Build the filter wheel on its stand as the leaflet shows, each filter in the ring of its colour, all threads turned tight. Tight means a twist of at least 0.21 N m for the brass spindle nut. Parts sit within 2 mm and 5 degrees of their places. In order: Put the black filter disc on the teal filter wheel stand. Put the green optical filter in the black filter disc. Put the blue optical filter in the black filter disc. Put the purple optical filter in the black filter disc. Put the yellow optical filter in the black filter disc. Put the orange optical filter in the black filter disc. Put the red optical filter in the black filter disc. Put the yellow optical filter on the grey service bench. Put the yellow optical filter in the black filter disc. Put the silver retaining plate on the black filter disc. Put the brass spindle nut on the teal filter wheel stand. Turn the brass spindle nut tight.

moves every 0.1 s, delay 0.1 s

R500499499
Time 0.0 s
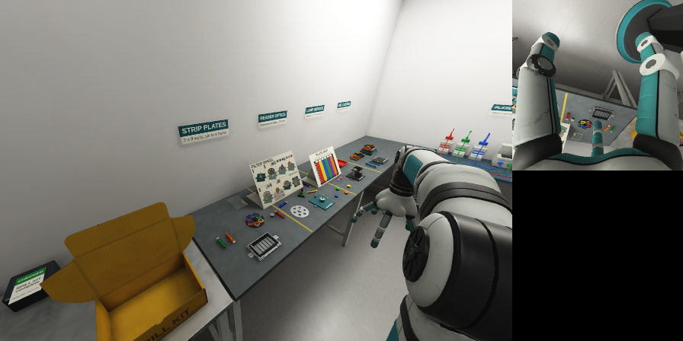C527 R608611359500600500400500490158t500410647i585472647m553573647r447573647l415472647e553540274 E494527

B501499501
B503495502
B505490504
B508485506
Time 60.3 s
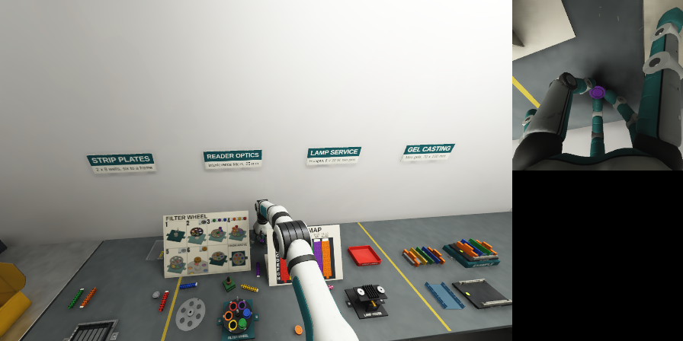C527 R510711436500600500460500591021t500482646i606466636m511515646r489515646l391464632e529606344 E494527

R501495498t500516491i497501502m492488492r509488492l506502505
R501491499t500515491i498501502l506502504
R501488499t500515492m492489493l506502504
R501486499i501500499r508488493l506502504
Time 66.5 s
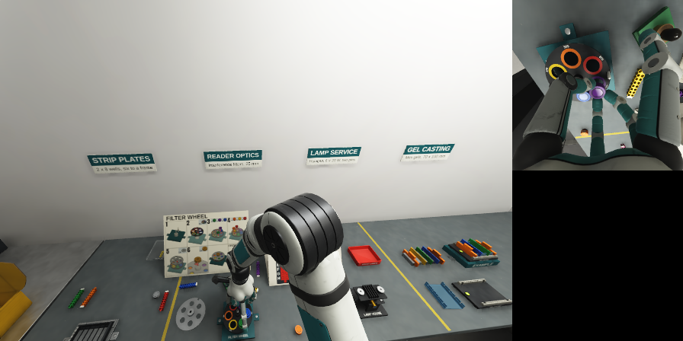C527 R487700349500600499587500549021t500482646i589471645m511515646r489515646l411471645e519553301 E494527

R501505499
R501503499
R501502499
hold
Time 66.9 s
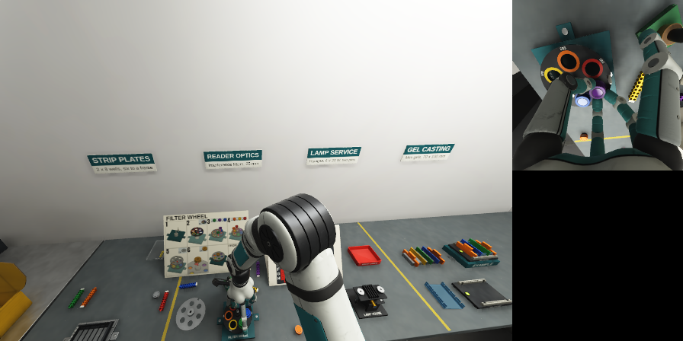C527 R487703349500600499587500549021t500482646i589471645m511515646r489515646l411471645e518555303 E494527

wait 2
Rt500509496m496494497r505493496
Rt500499500m500499500r500499500
Rm500501500r500501500
Rm500501500
Rt500500499m500501499r500501499
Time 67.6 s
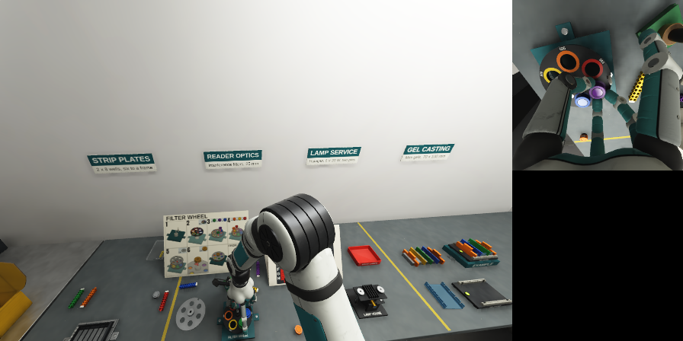C527 R487703349500600500587500549025t500480646i589471645m511516647r488517647l411471645e518555303 E494527

Rt500499500i502500499m501501500r499501500l498500499
Rt500497500m502502500r498502500
Rm502502500
Rt500499500i504498498r499501500l496498498
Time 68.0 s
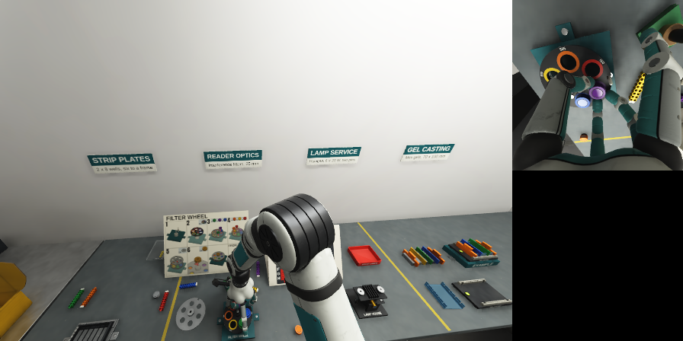C527 R487703349500600499587500549028t500478646i590471644m513518646r487518646l409471644e518555303 E494527

Rt500499500i511496494l487495493
R501497500i513496492l485495491
R501493500i513496491l487496491
R501490499i511496492r500501500l490497492
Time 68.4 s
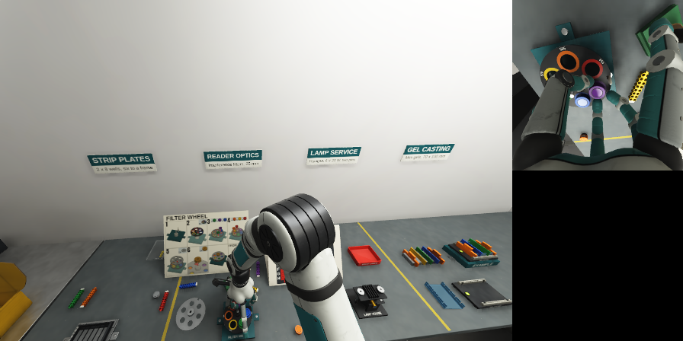C527 R487702350500600499587500549031t500477646i601467638m513519646r486519646l397466637e518555303 E494527

R501489498i508497494l493498494
R501492499i506498495
Rl497499498
hold
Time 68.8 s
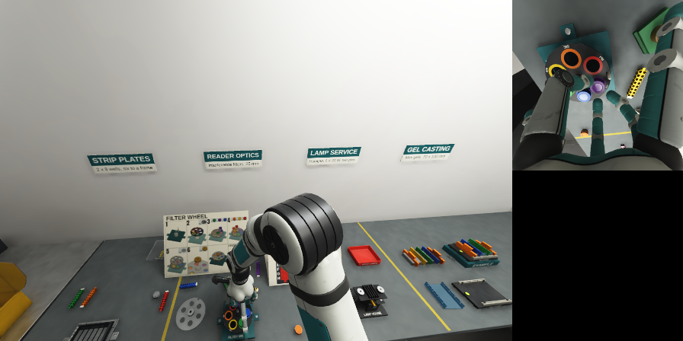C527 R487699350500600500587500550031t500477646i611464631m513519646r486520646l389464630e519553300 E494527

R501499499
hold
Rt500502500m499498500r502497500
Rt500506500m497495500r504495500
Rt500509500m495492500r505492500
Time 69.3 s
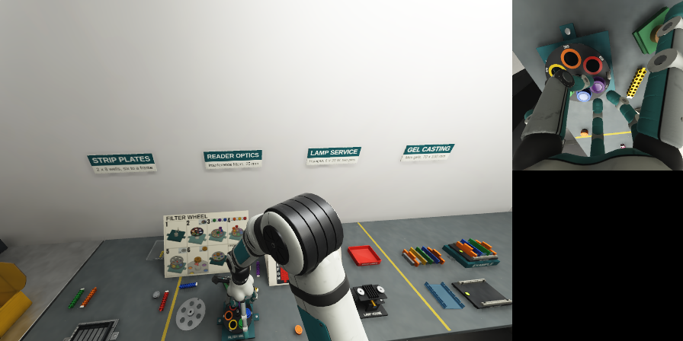C527 R487699349500600500587500549029t500478646i611464631m513518646r487519646l389464631e519553300 E494527

Rt500508500r505493500
Rt500507496i500500499m495494496r505493496l500500499
Rt500500501i502500498m499500500r501499500l498499498
Rt500501502m499498501r501498501
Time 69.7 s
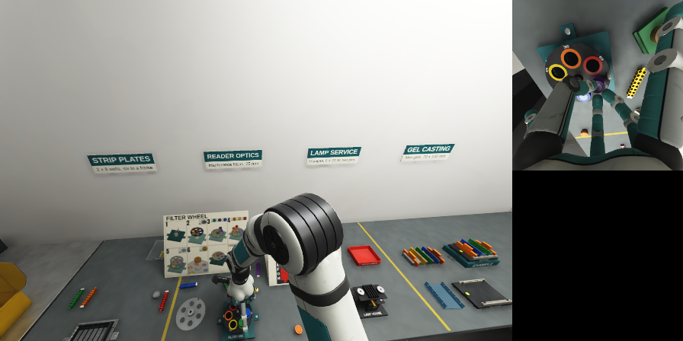C527 R487699349500600499587500549009t500488644i610464632m508510645r493510645l390464632e519553300 E494527

Rt500504498i502499498m497497498r503496498l498499498
Rt500520487i499500500m489485489r511485489l502501501
Rt500501501i503499497m499499501r500500501l499500499
R502500499t500503499i503499498m496497498r504497498l501500500
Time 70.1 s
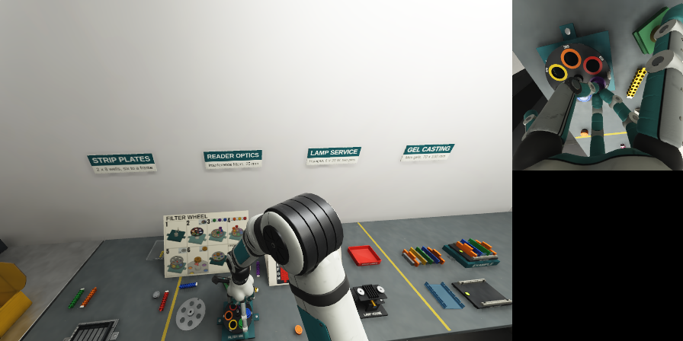C527 R487699349500600499587500549000t500494642i609465633m506506643r494506644l389464631e519553300 E494527

R503503499t500498501i497501503m499501500r502500500l506502505
R502506499t500496502i504499496m500502501r500502501l498499499
R501507499t500495503m500503502
R501507499r500503502
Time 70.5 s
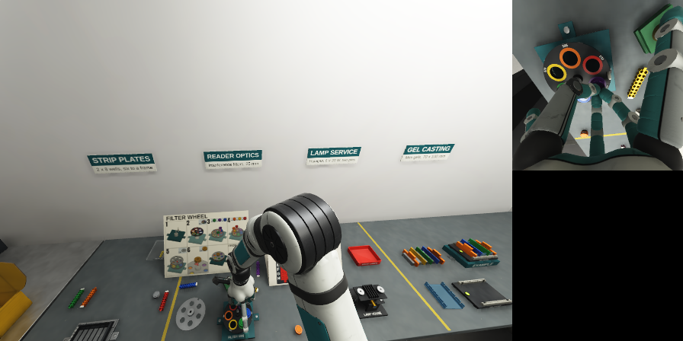C527 R488701349500600499587500549002t500492644i608465633m507507645r493506645l392465633e519554301 E494527

R501507499t500501500i501499499m498500499r502500499l499500499
R501507499t500505497i495501504m496496497r505496497l505502504
Rt500508495i494502505m494494495r507494495l506502505
R501503498i494502505l506502505
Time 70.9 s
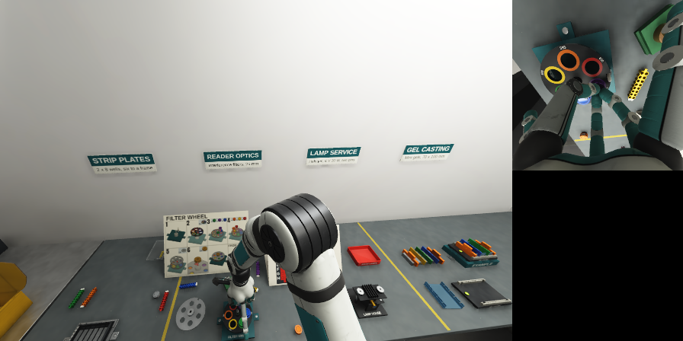C527 R487702350500600500587500549000t500493644i611464630m506507644r494506644l389464631e518554303 E494527

R501496498500500500500t500507496i494502505m494495496r507494496l506502505
R501488498t500508495i494502505m493494495r507493495l506502505
R502480499i494502504l506502504
R502475499t500494504i509497492m501504503r499505502l491497492
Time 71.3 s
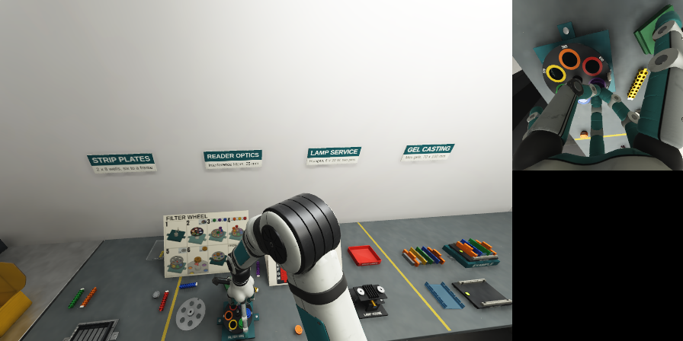C527 R487700349500600500587500549000t500494643i604466637m506505644r494505644l397466637e519553300 E494527

R502475499
R501481499t500495503i510497492l491497493
R501491499l496499497
Rl498499499
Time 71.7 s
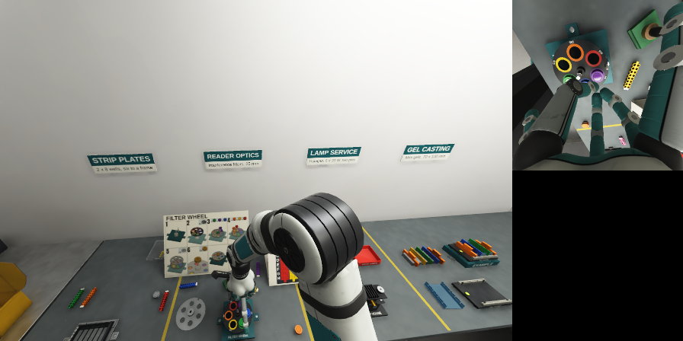C527 R488690349500600500587500549007t500489646i611464630m508509647r493509646l389464630e523549295 E494527

hold
R501499499m499500500
R508499498t500496500m501503500r498503500
R520499497t500493500m503506500r496506500l499500499
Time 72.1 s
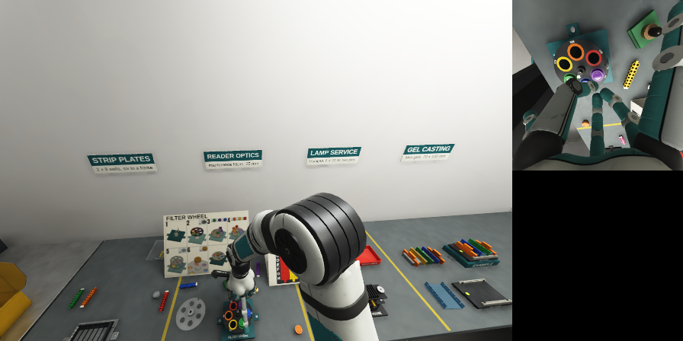C527 R488690349500600500587500549008t500489647i613463629m508509647r493509646l388463630e523549294 E494527

R534499496t500490500m505508500r495508500
R545500495t500489500m507509500r494509500
R551501494t500491500m506508500r494508501
R555502493
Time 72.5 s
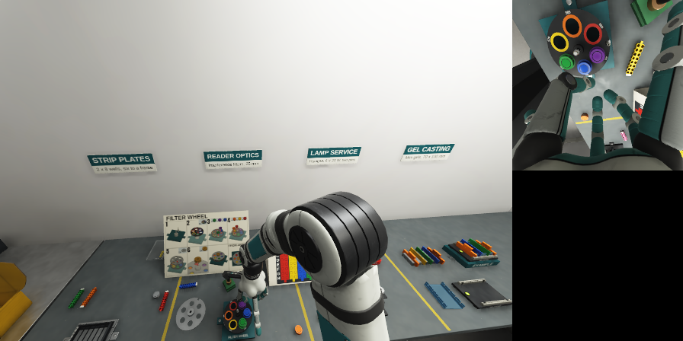C527 R501690348500600500587501549025t500478647i613463629m512516647r488516646l389464631e529547292 E494527

R556503493
R556503492
R556504493
R556504493
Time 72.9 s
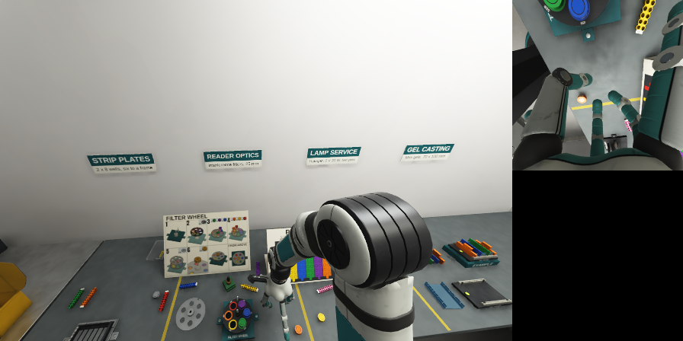C527 R524691345499600500587501549038t500473647i613463629m516521647r484521647l389464631e538544290 E494527

R557505493
R557506493
R554507494
R550509495
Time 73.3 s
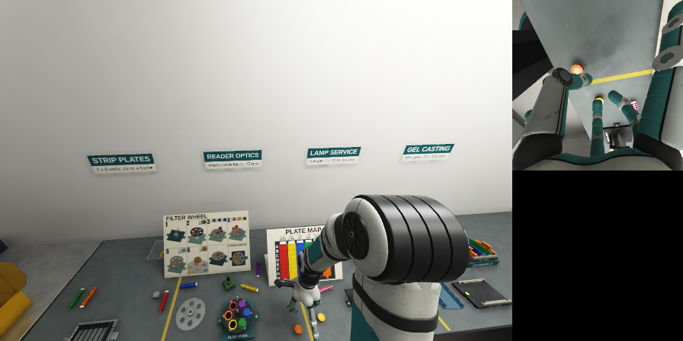C527 R551694342499600500587501549038t500473647i613463629m516522647r484522647l389464631e549544291 E494527

R541511496
R528515497
R515514498
hold
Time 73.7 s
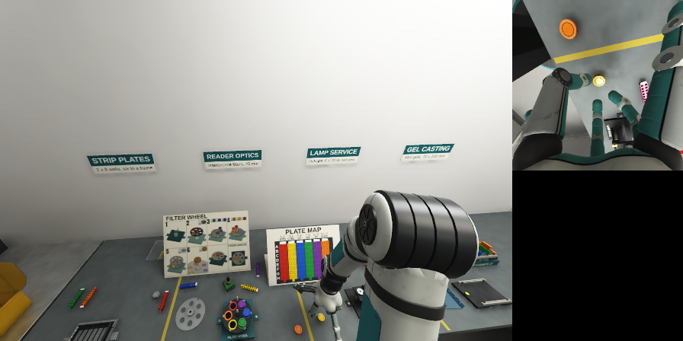C527 R565699341499600500587501549038t500473647i613463629m516522647r484522647l389464631e554546295 E494527

hold
hold
hold
hold
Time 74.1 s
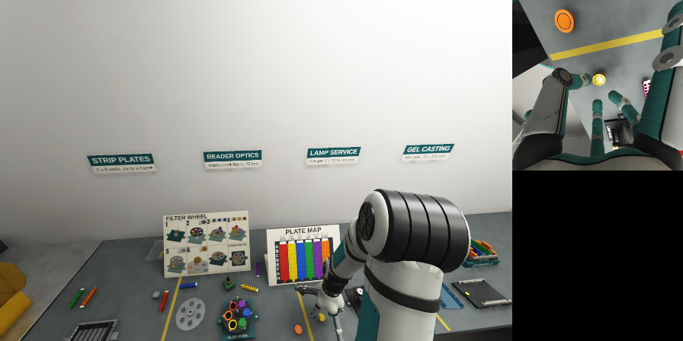C527 R567701341500600500587500549038t500473647i613463629m516522647r484522647l389464631e555547296 E494527

R501500500
R500500500
R500500500
hold
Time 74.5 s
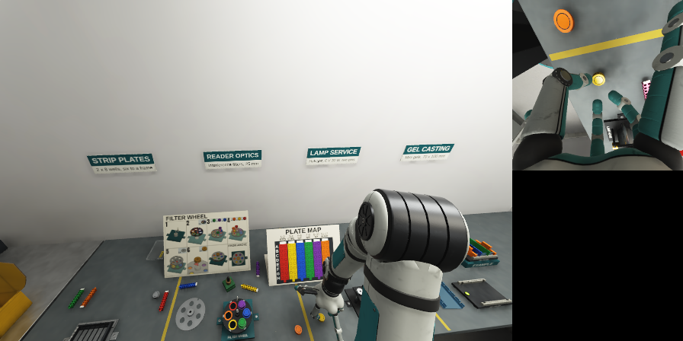C527 R567701341500600500587500549038t500473647i613463629m516522647r484522647l389464631e555547297 E494527

hold
R501505500
R501511500
R501515501
R502517501
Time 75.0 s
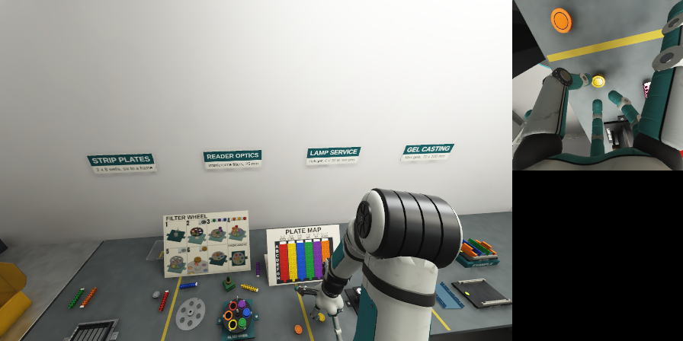C527 R567703341500600500587500549038t500473647i613463629m516522647r484522647l389464631e556549299 E494527

R501515500
R501511499
R500507499
R500505499
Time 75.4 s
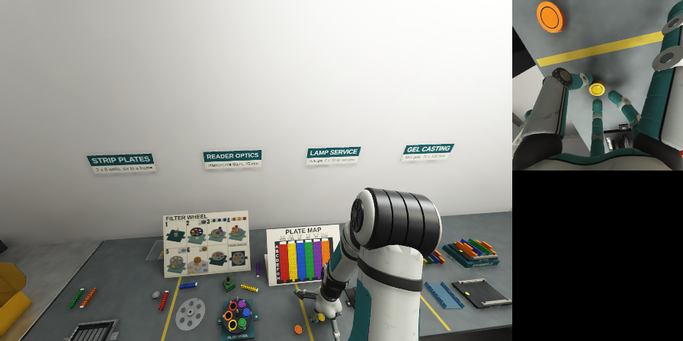C527 R567710341500600500587500549038t500473647i613463629m516522647r484522647l389464631e557552305 E494527

hold
hold
hold
Rt500502500m499499500r502498500
Rt500505500m497496500r504495500
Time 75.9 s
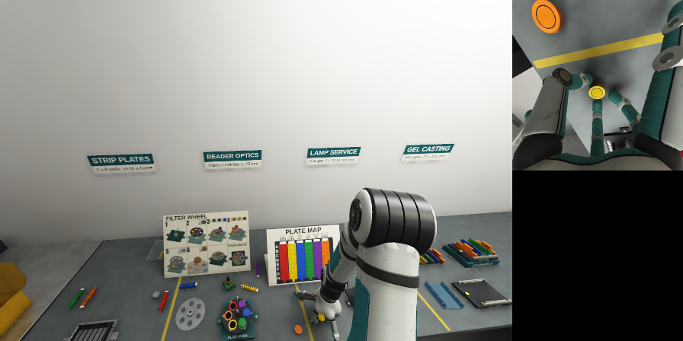C527 R567711342500600500587500549038t500473647i613463629m516522647r484522647l389464631e558553307 E494527

hold
Rt500505500m497496500r504495499
Rt500501500m499499500r501498499
Rt500506497i498501502m497496497r504495497l500500499
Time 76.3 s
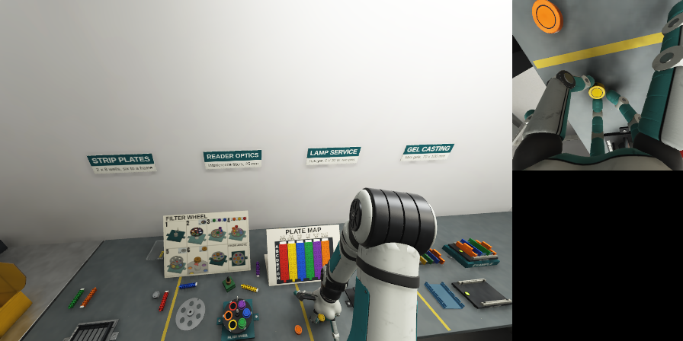C527 R567711342500600500587500549028t500478647i613463629m513518647r488517647l389464631e558553307 E494527

Rt500511494i494502505m494492495r506491495l503501502
Rt500508496i494502505m496494497r505493497l506502505
Rt500509496i494502505m495494497r505492496l505502504
R501497499t500510495i494502505m495493496r506491495l504501503
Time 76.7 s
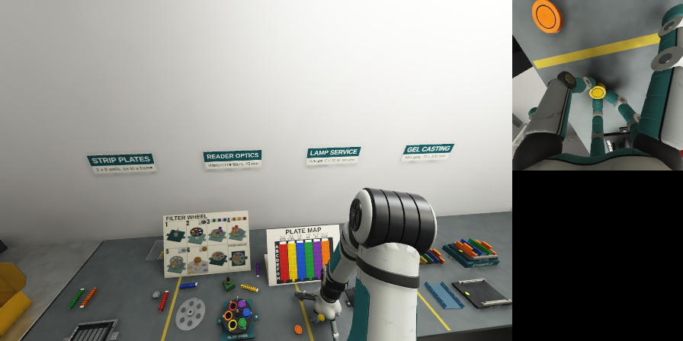C527 R567711342500600500587500549022t500481645i608465633m511516645r489515646l395466636e558553307 E494527

R501494499t500511494i494502505m494492495r506490494
R500490499i494502504l501500500
R500487499i494502504
R500486499i493502504
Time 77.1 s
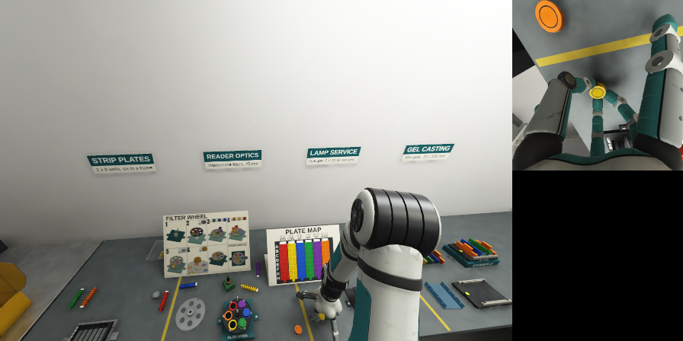C527 R567708342500600500587500549022t500481645i600467639m511515645r489515646l402468641e557551303 E494527

R501488499i493502504l497499498
R501492499
Ri495502503
hold
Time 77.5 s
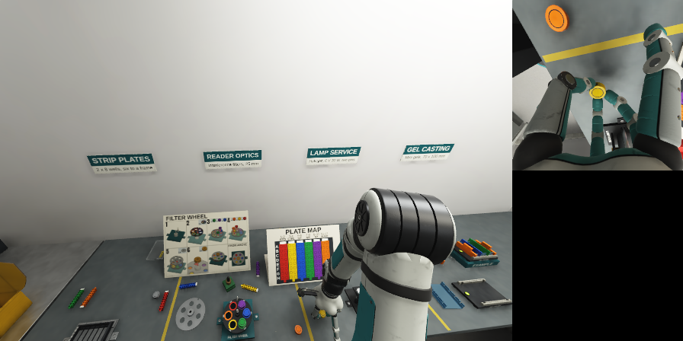C527 R567704342500600500587500549022t500481645i594469643m511515645r489515646l403469642e556549300 E494527

R500500499
R498499499500499500500
R490493497500493500500
R479487496501486500500
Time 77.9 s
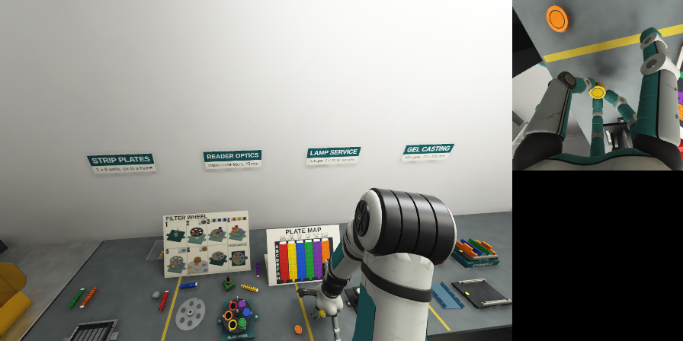C527 R567704342500600500587500550022t500481645i591471645m511515645r489515646l402468641e556549300 E494527

R466484494501478500500
R457482493500472500500
R452481492500469500500t500511494i499500500m494492495r507490493
R450482491500469501500t500513493m493490494r508488492
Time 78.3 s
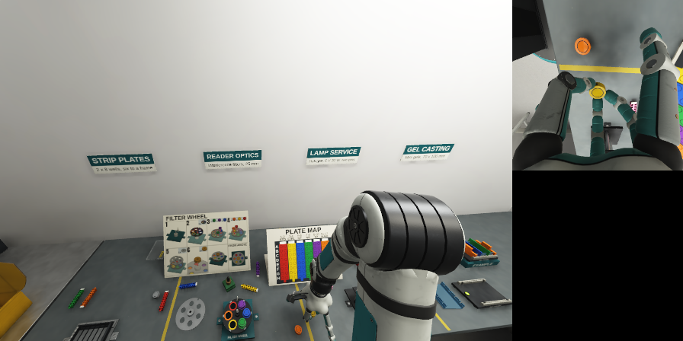C527 R553698340500600500567499574022t500481645i591471645m511515645r489515646l402468641e548545292 E494527

R449486490500469501500t500515492m492489493r509487492
R448491490499469501500t500516491i499500500m491489492r509487491
R447492492499469501500
R446492495500469501500
